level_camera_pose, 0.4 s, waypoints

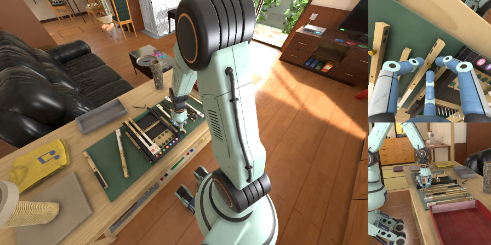R -26 629 419, -1 100 0, -74 -1 -67, 26, tips 0 -21 144, 18 11 147, -18 11 146. Base. Camera 673, 0 82 57, 100 0 0
R493657355499600500426499433026t500500500i500500500m500500500 B500500500

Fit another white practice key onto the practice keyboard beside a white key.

R493657355499600500426499433039t500505502i511506500m489506500
